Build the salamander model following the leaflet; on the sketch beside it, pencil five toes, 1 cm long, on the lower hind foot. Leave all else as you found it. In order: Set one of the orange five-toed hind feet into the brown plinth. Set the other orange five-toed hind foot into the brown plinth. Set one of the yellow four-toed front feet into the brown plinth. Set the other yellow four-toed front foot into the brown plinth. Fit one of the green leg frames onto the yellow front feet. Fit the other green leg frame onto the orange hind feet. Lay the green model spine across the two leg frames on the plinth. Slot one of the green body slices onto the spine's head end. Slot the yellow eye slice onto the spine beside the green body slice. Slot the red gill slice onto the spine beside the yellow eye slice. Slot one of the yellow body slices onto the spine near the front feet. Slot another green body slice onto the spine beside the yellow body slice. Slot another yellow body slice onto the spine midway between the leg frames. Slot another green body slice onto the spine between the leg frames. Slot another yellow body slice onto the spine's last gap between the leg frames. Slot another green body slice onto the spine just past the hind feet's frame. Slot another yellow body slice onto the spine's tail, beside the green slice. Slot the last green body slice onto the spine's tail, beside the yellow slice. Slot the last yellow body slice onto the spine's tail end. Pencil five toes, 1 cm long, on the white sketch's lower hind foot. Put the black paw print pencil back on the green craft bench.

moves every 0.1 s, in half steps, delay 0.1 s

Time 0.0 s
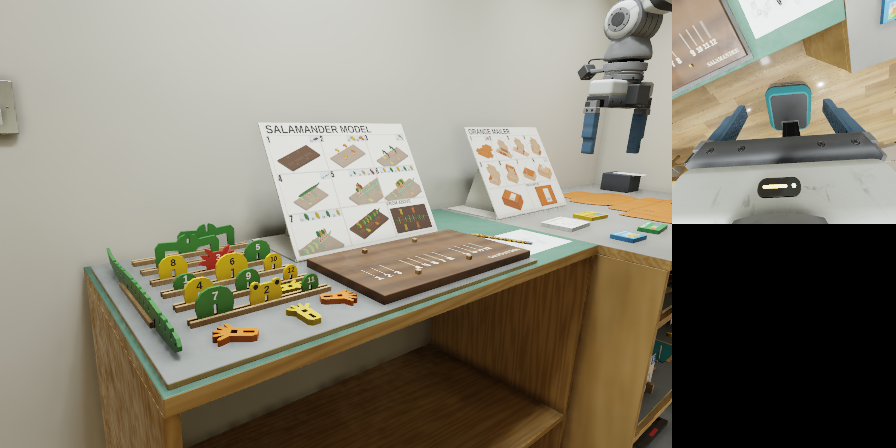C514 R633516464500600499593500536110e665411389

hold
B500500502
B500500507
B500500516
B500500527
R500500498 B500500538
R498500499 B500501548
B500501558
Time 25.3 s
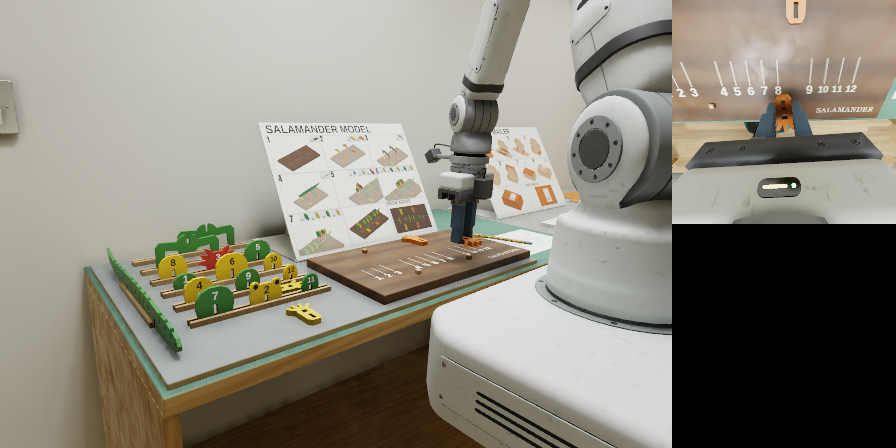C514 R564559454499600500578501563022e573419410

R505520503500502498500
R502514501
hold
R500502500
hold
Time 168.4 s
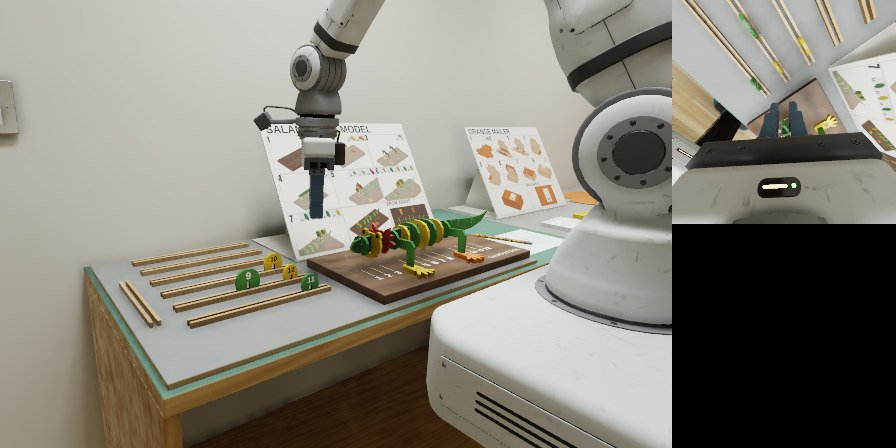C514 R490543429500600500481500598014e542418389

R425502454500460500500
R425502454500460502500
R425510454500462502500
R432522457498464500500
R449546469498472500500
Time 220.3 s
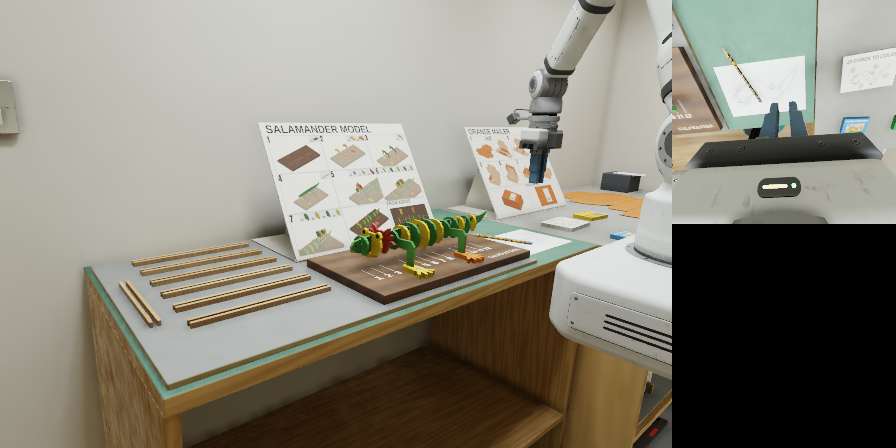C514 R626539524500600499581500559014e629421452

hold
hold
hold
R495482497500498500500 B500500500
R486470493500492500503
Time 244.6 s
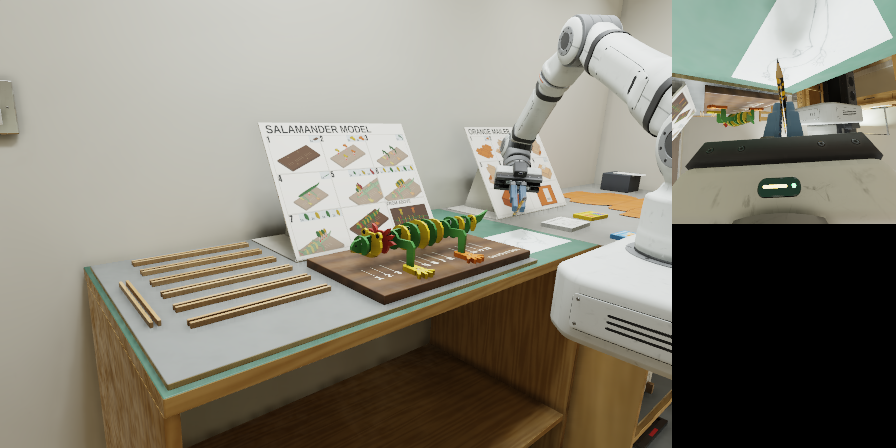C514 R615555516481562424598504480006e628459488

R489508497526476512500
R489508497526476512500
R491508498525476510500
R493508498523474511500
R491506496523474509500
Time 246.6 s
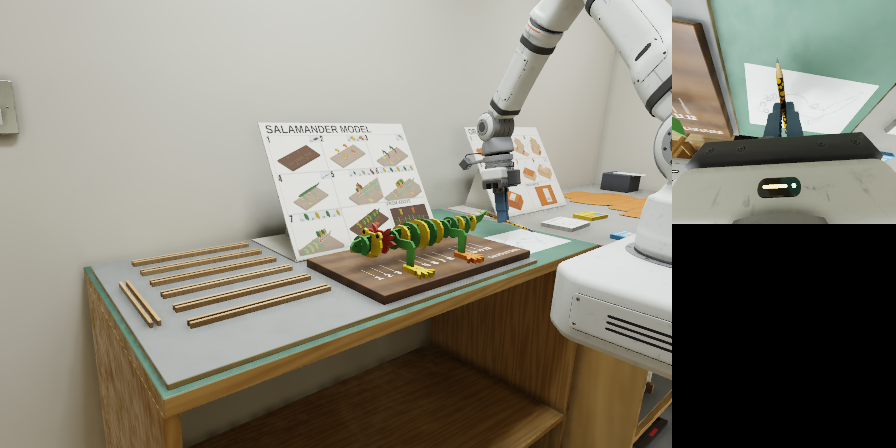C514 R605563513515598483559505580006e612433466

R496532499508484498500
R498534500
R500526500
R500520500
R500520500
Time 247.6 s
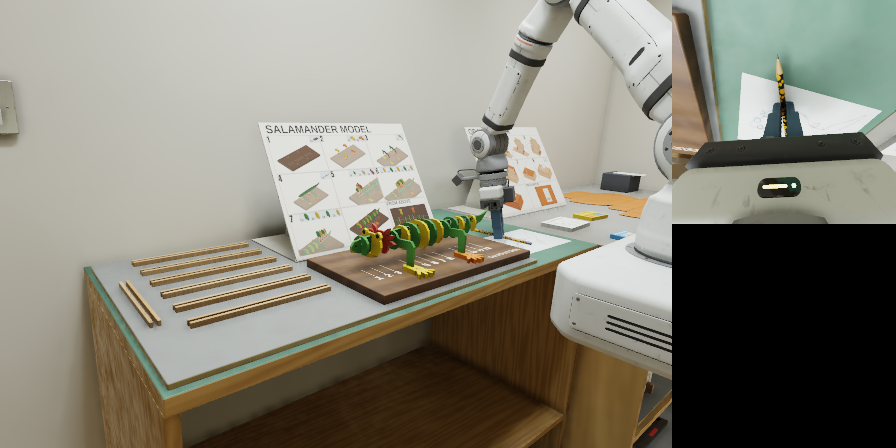C514 R604573513518598489551500586006e610438470

hold
R502502500500500500511
hold
hold
hold
hold
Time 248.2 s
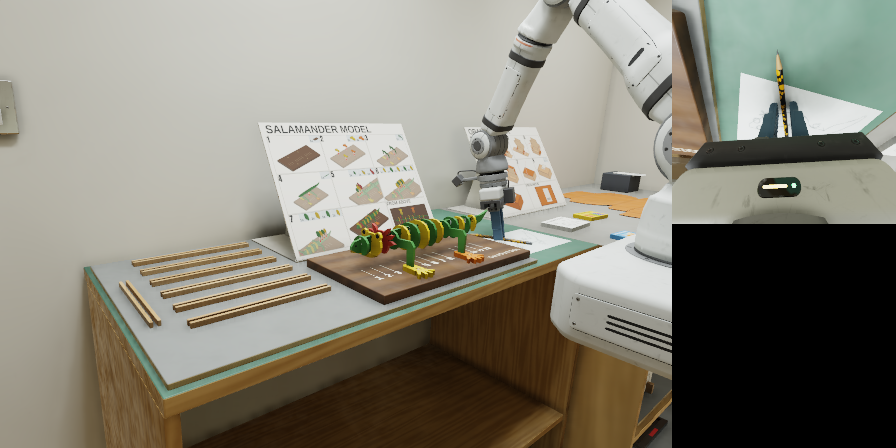C514 R604573513518598489551500586017e610438470

hold
hold
hold
hold
hold
hold
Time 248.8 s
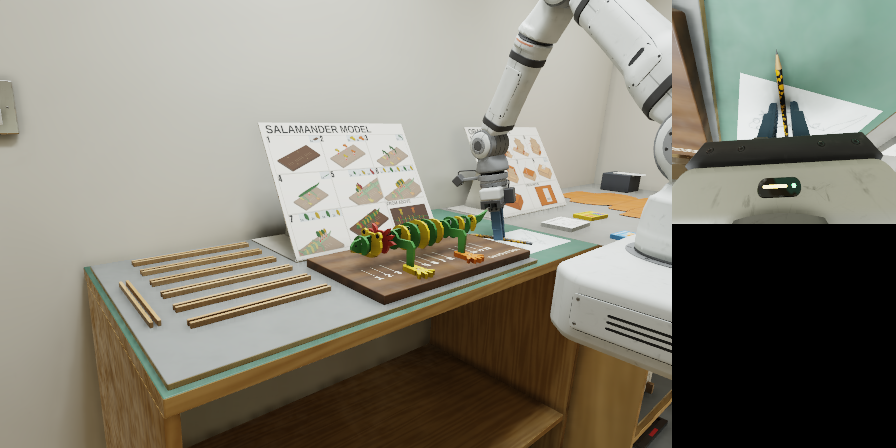C514 R604573513518598489551500586017e610438470

hold
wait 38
R500490500
R500474498
R501452487503500503500
R506432472503500505500
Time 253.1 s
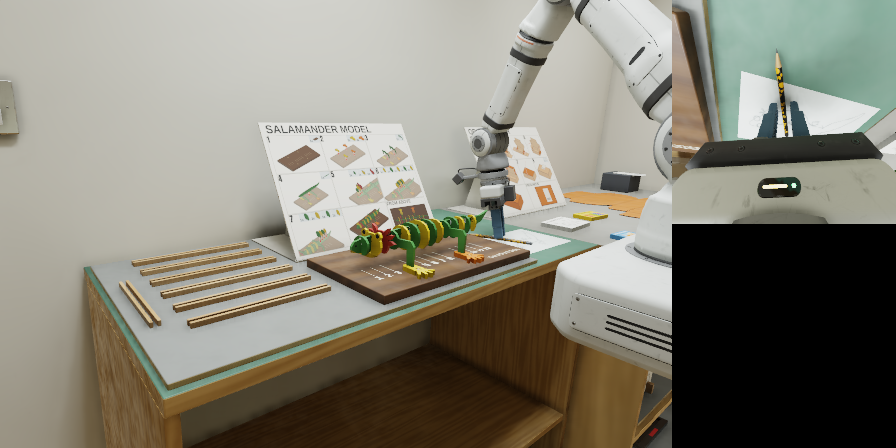C514 R604570513518598489551500586017e611434466

R511426450504500509523
R516436430507500511500
R517448418507500513500
R516454412508500515500
R516460420507500513500
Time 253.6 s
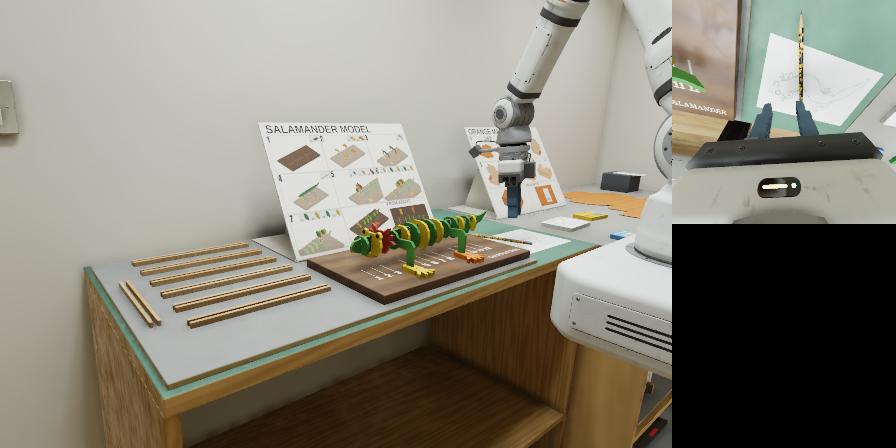C514 R608554497509600495551500586040e619418445

R513468435507500511500
R510476454504500507500
R505484470501500506500
R504490481
R503494487
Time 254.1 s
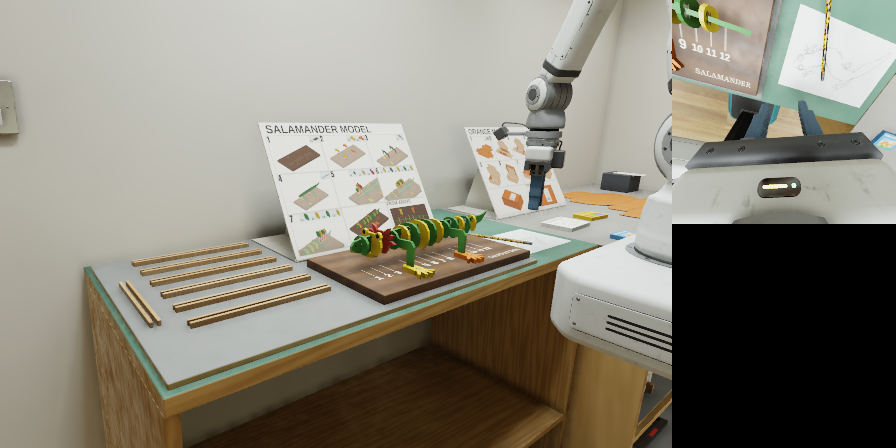C514 R610547484500600500551500586040e624412431

R502496493500500500500
hold
hold
hold
hold
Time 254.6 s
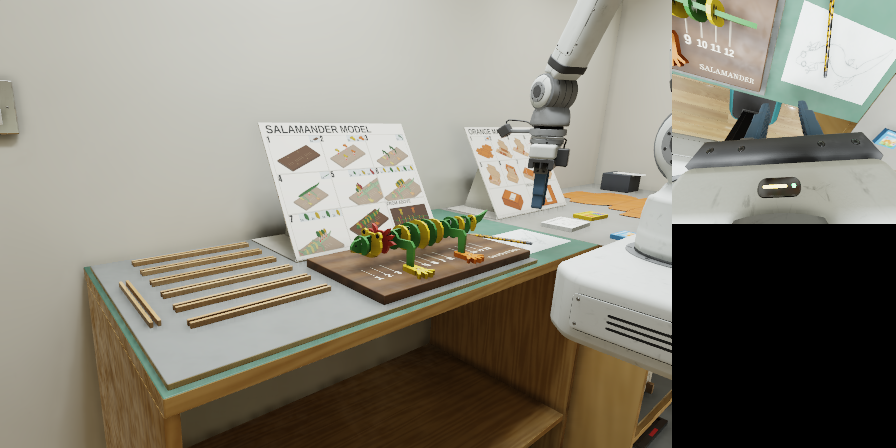C514 R611546482500600500551500586040e624411430

hold
hold
hold
hold
hold
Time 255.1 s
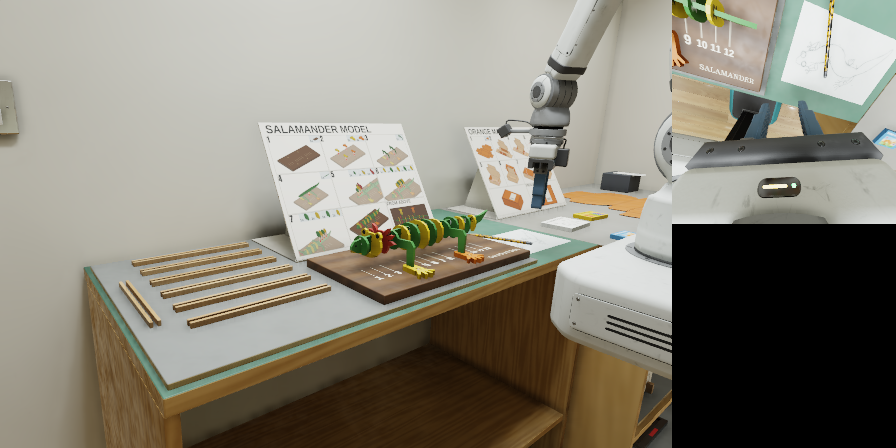C514 R611546482500600500551500586040e624411430

done
